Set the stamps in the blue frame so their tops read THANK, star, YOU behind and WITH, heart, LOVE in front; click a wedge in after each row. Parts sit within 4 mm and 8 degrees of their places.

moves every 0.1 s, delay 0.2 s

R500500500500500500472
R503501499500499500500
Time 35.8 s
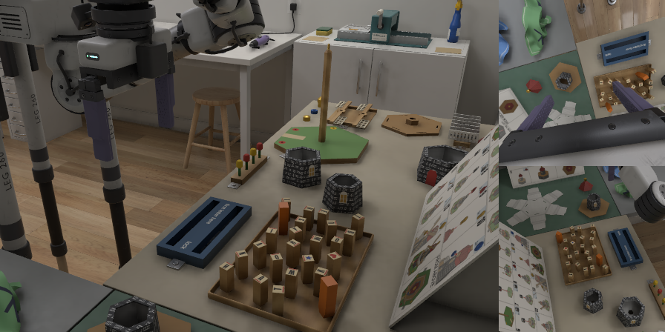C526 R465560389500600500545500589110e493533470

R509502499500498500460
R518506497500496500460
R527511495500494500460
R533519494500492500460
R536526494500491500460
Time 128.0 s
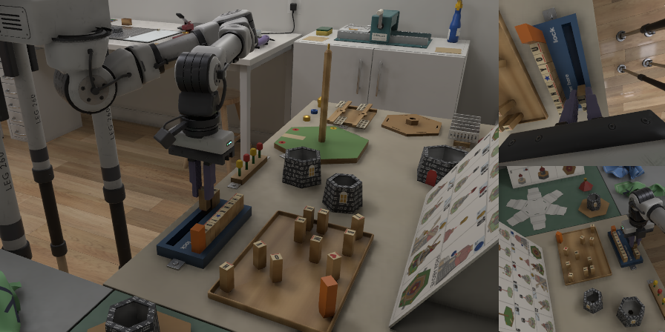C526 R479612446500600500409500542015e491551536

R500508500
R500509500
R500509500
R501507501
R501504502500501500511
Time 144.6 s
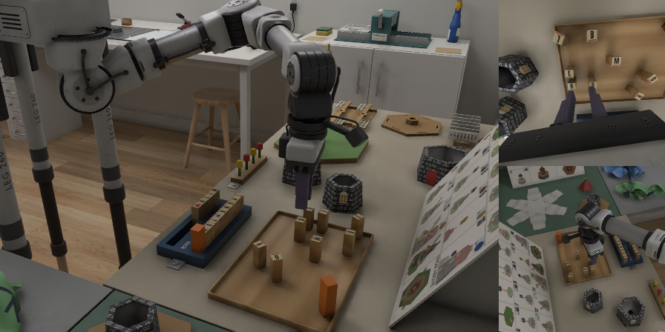C526 R527608434500600500481500402026e496543521

R541503494501457499500
R530506495500469499500
R519508497500481499500
R509506498500491499500
hold
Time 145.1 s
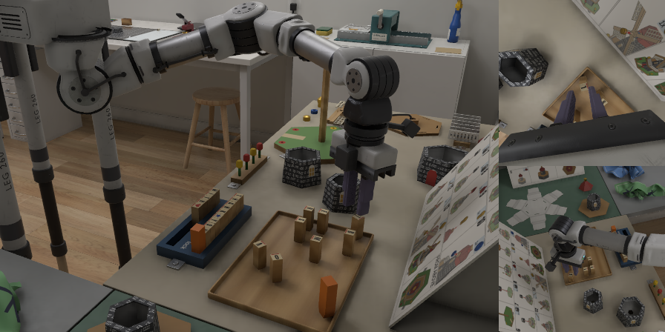C526 R548610432500600501553501415026e499545509

hold
hold
R500506501500500500500
R501512501500499500500
R501514501
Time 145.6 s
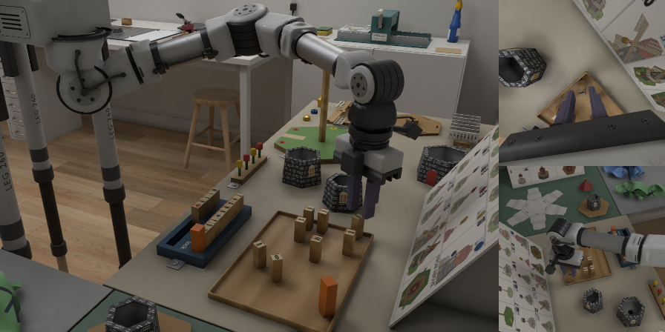C526 R550611432501600501557500418026e500545508

R500513500500500500474
R499508500
hold
R500500500
hold
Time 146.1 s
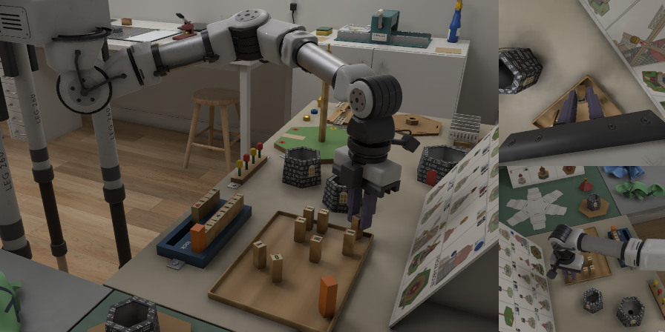C526 R550617432500600501558501418016e500548508

hold
R500493500
R499484500500501500500
R494475501500506500500
R487470501500513500500
R474472502500526500500
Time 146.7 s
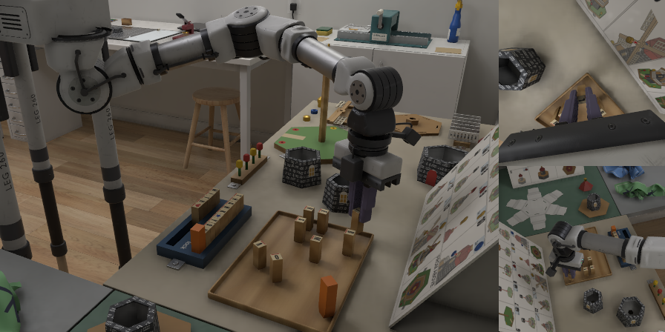C526 R549612432500600501556501417015e500546508

R462478502500538500500
R454486503500546500500
R450493503500550501500
R448497503500552501500
R447499503500552501500
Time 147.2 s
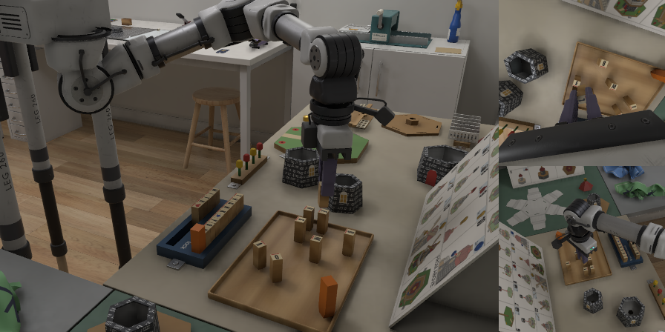C526 R531601433501600501497501400015e496540516

R447500502500553501500
R447501502500553501500
R447501503500552501500
R448501503500552501500
R448500503500552500500e504513500
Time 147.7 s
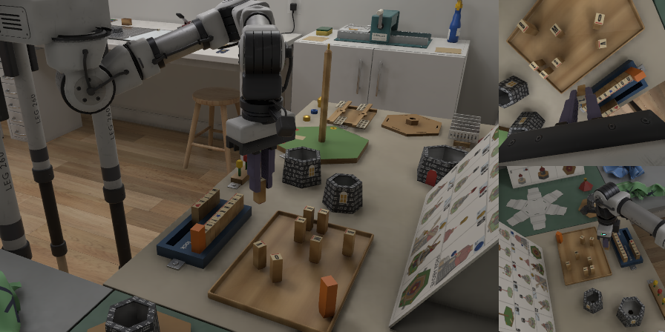C526 R503600434501600500415501447015e494542524

R450501503500550500500e506516496
R458504502501542501500e507514493
R468508501501533501500
R481516500500520501500
R491522500500509501500
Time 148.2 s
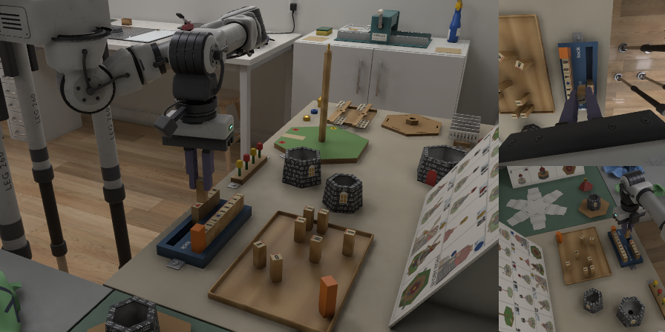C526 R478601435500600501405500530015e496548524

R497523500
R499518499
R500510500
hold
R500500500
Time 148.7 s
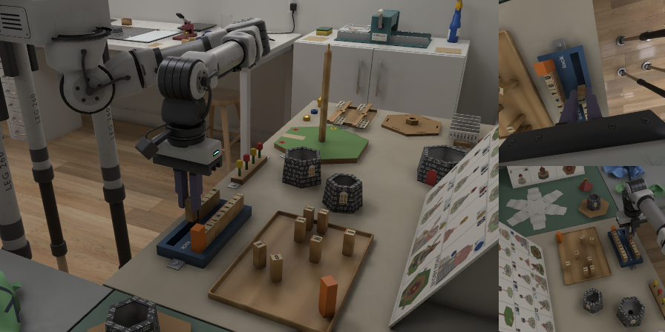C526 R474612435500600501410499543015e498554522

hold
R500500500
R500501501
R500502502
R500505501
R500508500
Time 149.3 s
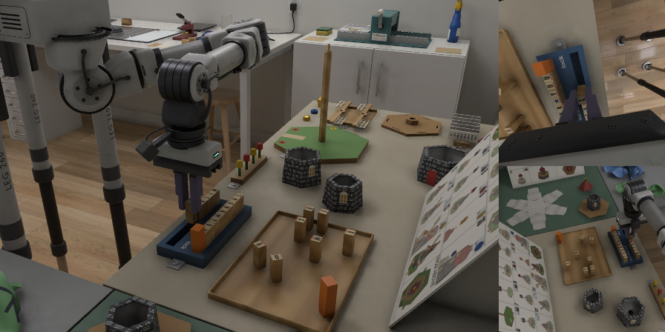C526 R474612435500600501410499543015e498554522

R500509500
R500509500
R501507501499500500500
R501504502499500500511
R501502502
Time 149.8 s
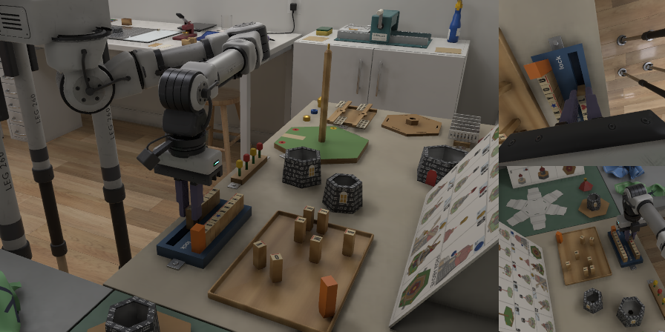C526 R474616435500600501410499543015e498556523

hold
R500500500
hold
hold
R500493500
R500485500
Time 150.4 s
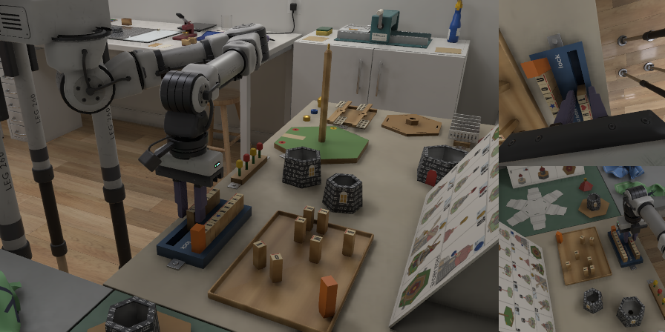C526 R474617436500600500410500543026e498557524

R502481499
R504482496500503500500
R512487488501509500500
R521493479501515500500
R532497469500522500500
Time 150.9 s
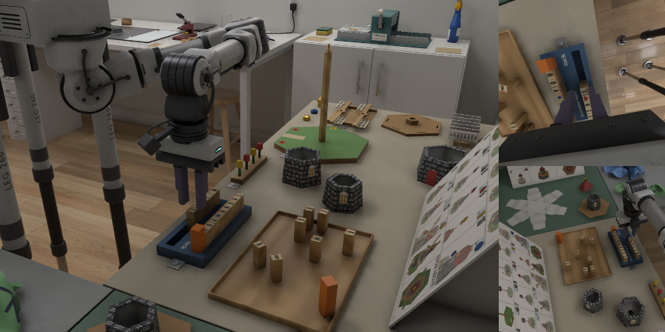C526 R476609435500600500411500546026e497554524

R540499462500528500500
R544500457500531499500
R544501457500531499500
R541502460500529499500
R537503464499526499500
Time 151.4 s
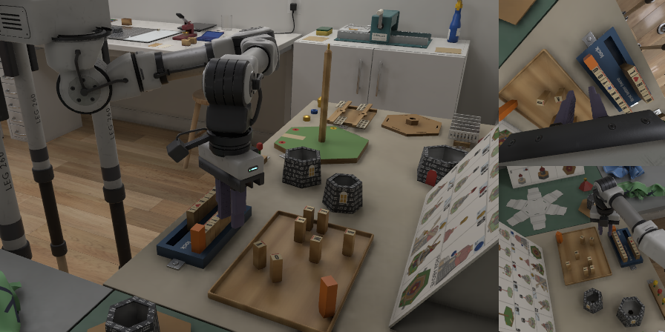C526 R498608414500600501446499584026e503557504

R527507473499519500500
R517510484500512500500
R508507493500506499500
hold
hold
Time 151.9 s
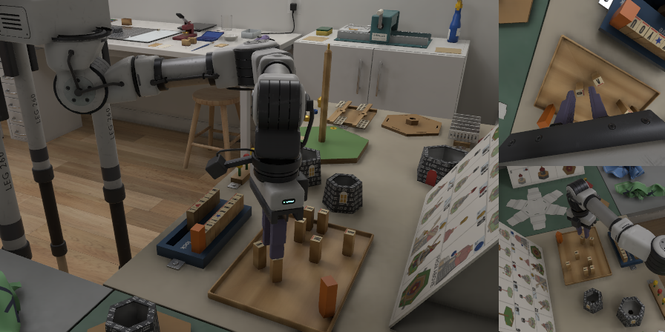C526 R510611402500600502474498597026e504560492

R500506499
R500512498499501500500
R500514499
R500513500500500500474
R500508500
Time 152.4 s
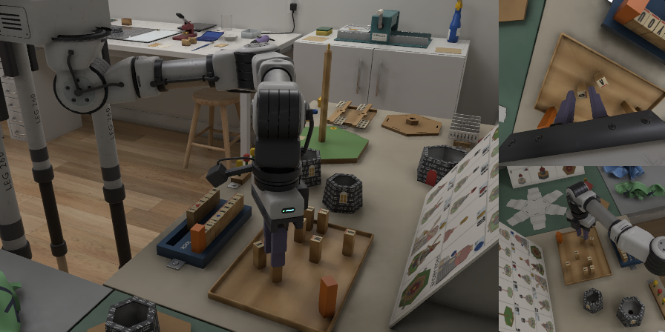C526 R510614401501600501476500597026e504561492

hold
hold
hold
hold
hold
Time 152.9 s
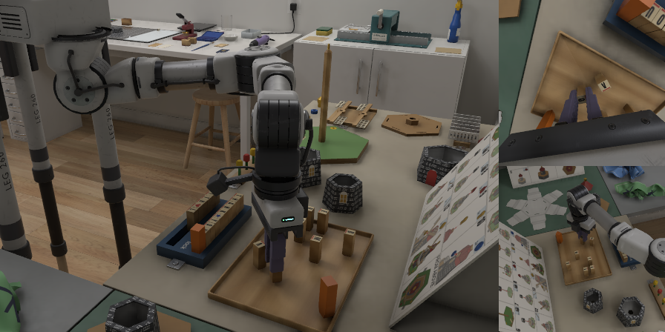C526 R510617401501600501475499597015e504563492

hold
R500493500
R500484500
R499475501
R496470503500498500500
R488472510500492500500
R478477518500485500500e498489516
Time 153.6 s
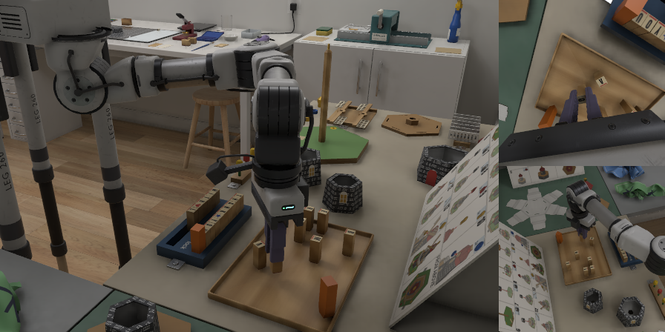C526 R510611401501600501476499597015e504560492

R468485526500478500500e498492524
R460493531500473501500
R457498534500471501500
R456500535501471501500
R457503534501471501500
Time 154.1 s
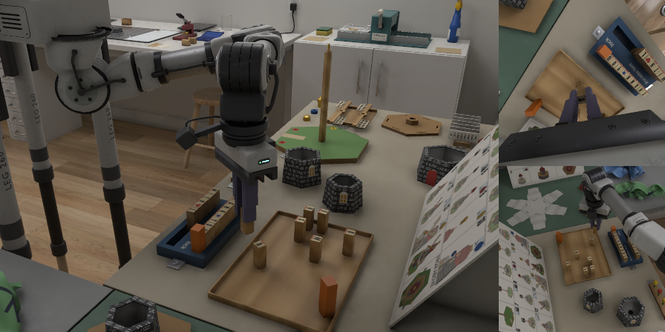C526 R497600412501600500446501584015e503553502

R459508532500473501500
R467516525500479501500
R477523518500485501500
R488523509500492501500
R496518503500497501500
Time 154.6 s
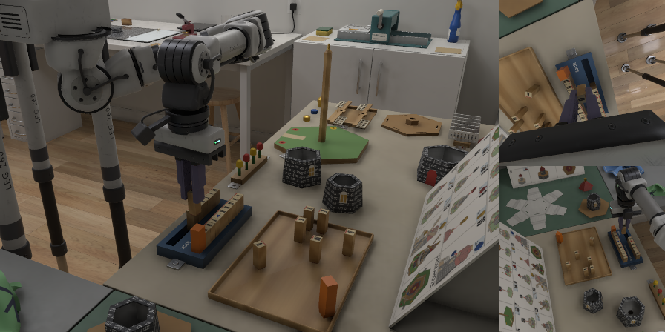C526 R475604428501600500413501549015e499549516

R499510500
hold
hold
hold
R501502501
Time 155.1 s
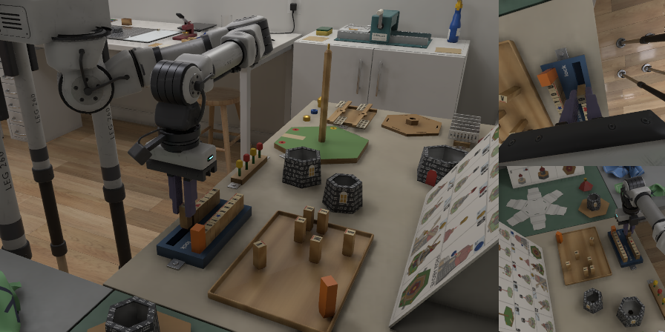C526 R472612431500600501409499543015e499552518

R502504502
R501506502
R500507501
R500509500
R500509500
R501507502
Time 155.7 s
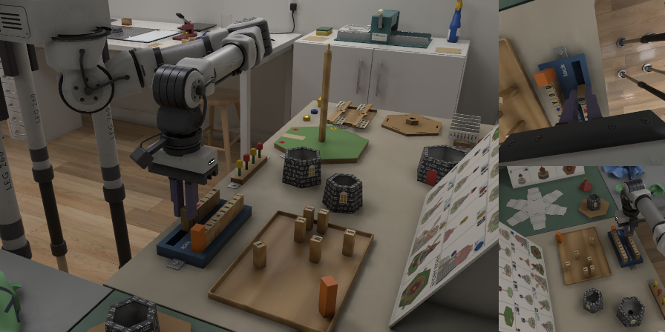C526 R472614431500600501410499543015e499554518

R501504503500500500511
hold
hold
hold
hold
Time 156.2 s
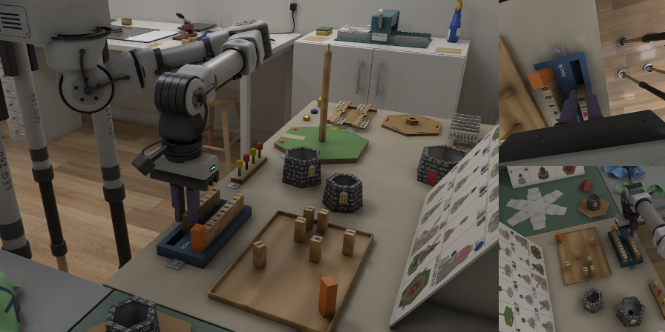C526 R473617432500600501410499543023e499555519

hold
R501493500
R501485500
R502478500500503500500
R504476498500508500500
R509482494500518500500
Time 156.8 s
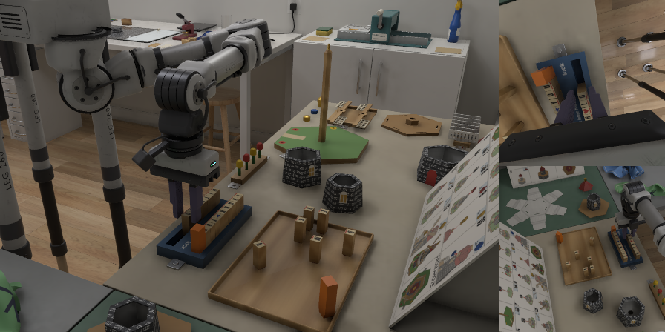C526 R473613432500600501410499543026e499552520

R515490490500528499500
R520496486500538499500
R523498483500544500500
R524500482500547500500
R524500483500548500500
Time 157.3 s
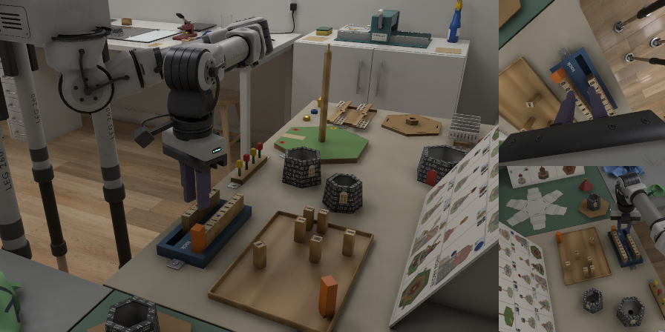C526 R479606428500600500434500575026e500553517

R525500483500548499500
R525500483500547499500
R524501483500547499500
R524502483500547499500
R522504484500544499500
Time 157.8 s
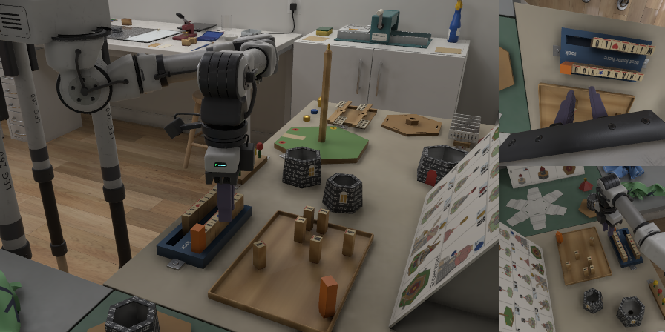C526 R494606418500600501525499597026e503561507

R520507486500539500500
R515511490500529500500
R509513494500518499500
R504508497500509499500
R501502499
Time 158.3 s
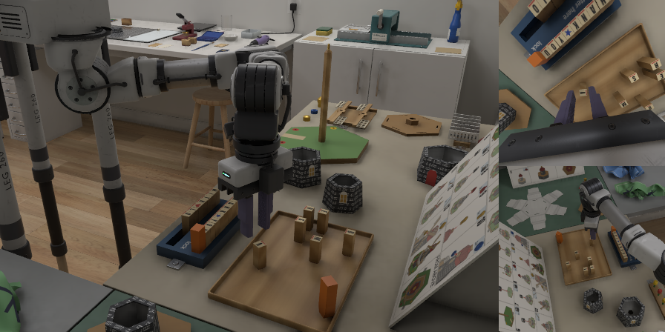C526 R503609411500600501578499562026e504564501

hold
hold
R500506500500499500500
R499512500500498500500
R499515500e501513501
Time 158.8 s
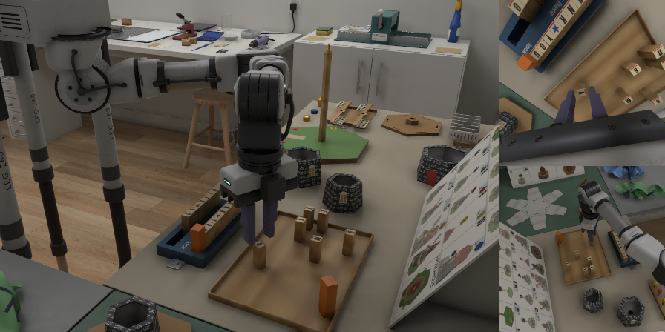C526 R504611411501600501583499556026e504565501

R500513500500500500474e500510501
R500508500
R500503500
hold
hold
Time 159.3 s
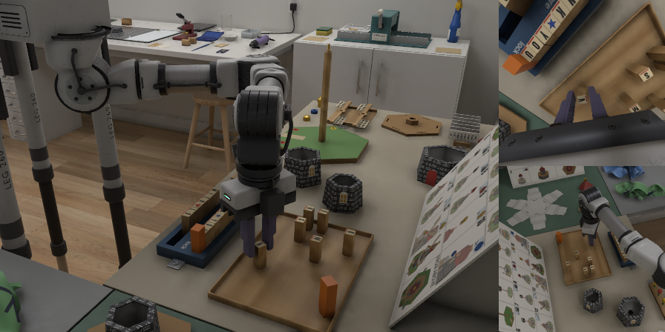C526 R504617411501600501582499557026e504569501

hold
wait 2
R497493502500494500500
R493484504499486500500
R486474508499474500500
R479468511500463501500e497472510
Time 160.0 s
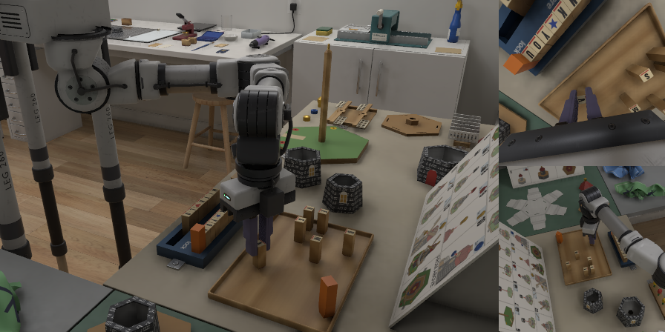C526 R504616411501600501581499559015e504568501

R474468512500455501500e494459511
R472473514501451501500
R471481515500449501500
R471490514500448501500
R471497514500448501500
